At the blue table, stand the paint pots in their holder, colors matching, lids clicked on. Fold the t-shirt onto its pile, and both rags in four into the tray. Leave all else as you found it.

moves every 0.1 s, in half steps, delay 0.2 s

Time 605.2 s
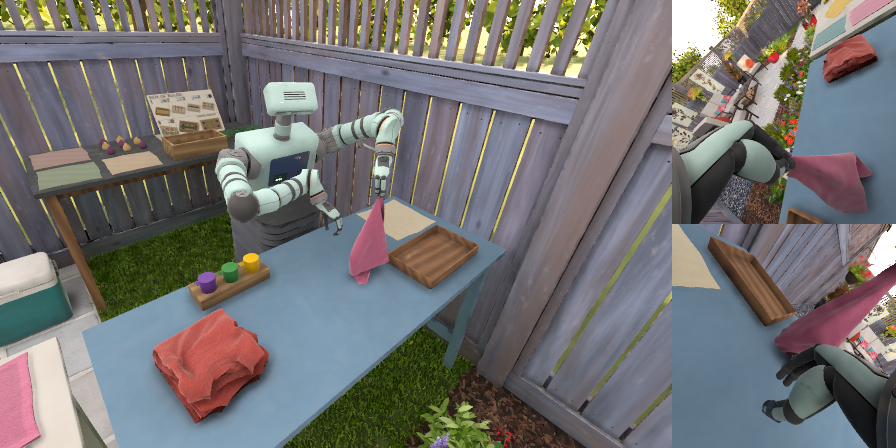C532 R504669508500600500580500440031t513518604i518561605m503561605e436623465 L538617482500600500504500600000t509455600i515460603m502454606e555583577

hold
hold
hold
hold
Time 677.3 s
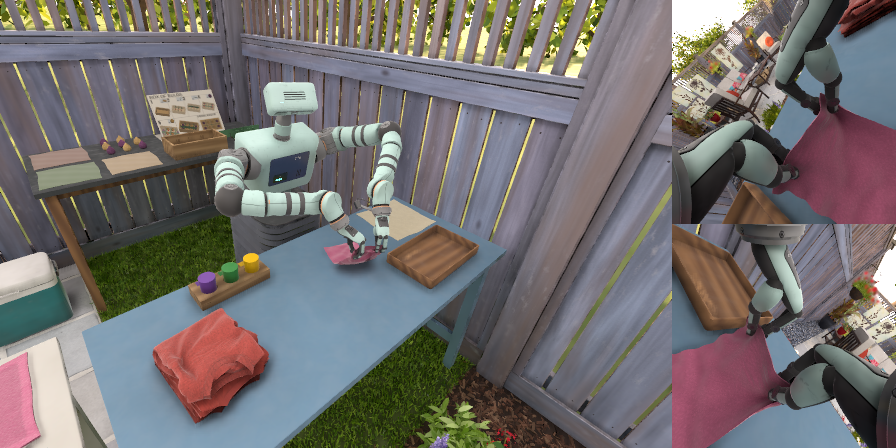C532 R524667469505600499588495452000t514533605i519544606m503540604e428616463 L544667479498600495481504598000t512469605i519457606m503458606e556593571

R500442514491494495500 L501442520491494495500t504472486e500470526
R504440511491492495500 L503442520491492495500e498470525
R506442511489492494500 L507442519491492493500
R508442509489492494500 L509442517491492493500
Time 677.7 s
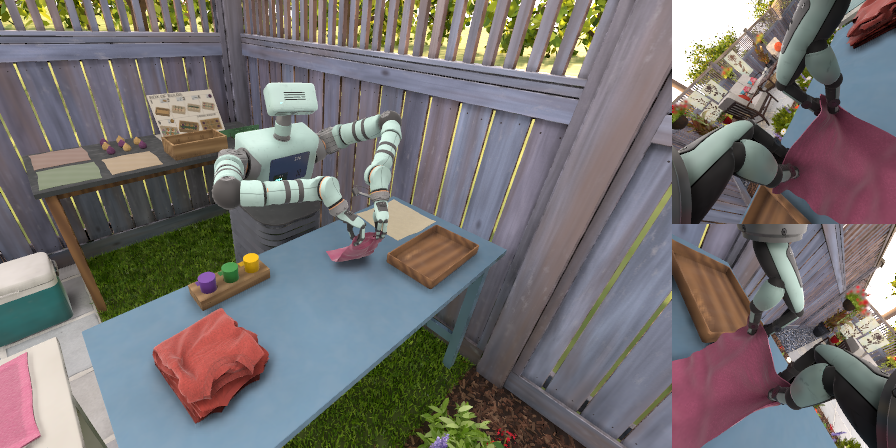C532 R524655472509599493589489455000t514533605i519544606m503540604e428610463 L543655483501599488478511597000t512468605i519456606m505458606e556585577

R511442506491492495500 L511444514491492493500
R513442504491490495500 L512442512491490493500
R514442502491490493500 L513442508491490495500
R516444499491490493500e507480507 L515444508491490495500
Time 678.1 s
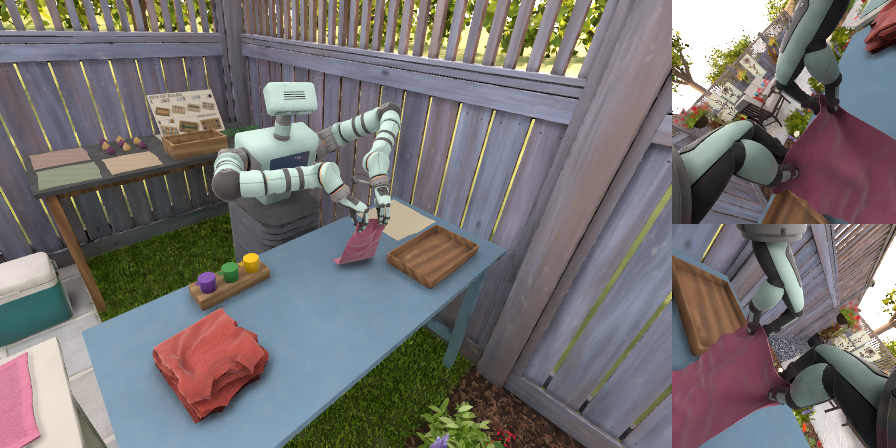C532 R526643474513598486591483462000t514533605i519544606m503540604e428604465 L545643486506598482473519594000t513468605i519456606m505458606e556579583

R520444499493490493500 L519444505493490493500
R522446496493492495500 L521446503493490493500
R523448494493492495500 L520448501493492495500
R523452492493490495500 L520452501493492495500
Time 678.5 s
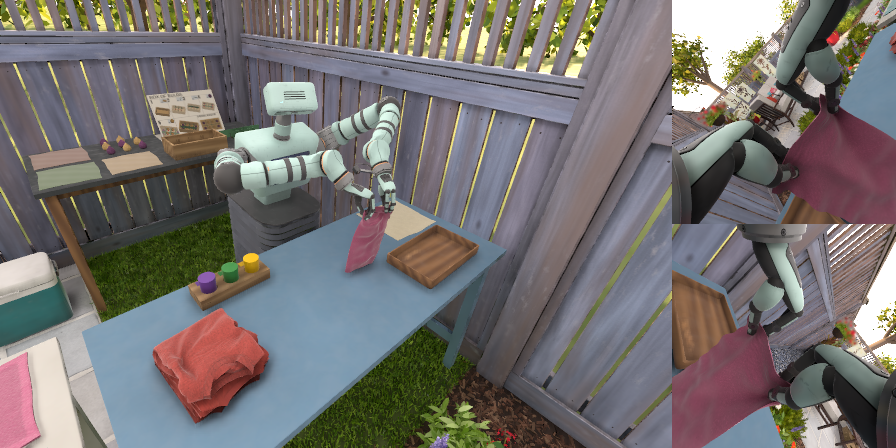C532 R530631473518597482592477469000t514533605i519544606m503540604e430600466 L549631486512596476467526591000t513468605i519456606m505458606e555575588

R517460495495492495500 L516460501495492495500e491486506
R510472498495496497500 L511472502497494496500
R502484500498498498500 L504482501
hold
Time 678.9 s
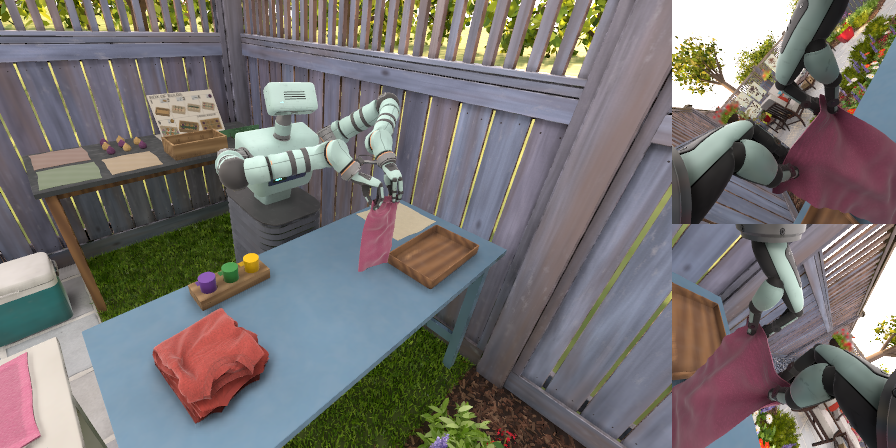C532 R536622472522595479593473476000t514533605i519544606m503540604e433597468 L553622486516595473463531587000t512468605i519456606m505457606e553572590

hold
hold
hold
R498496500
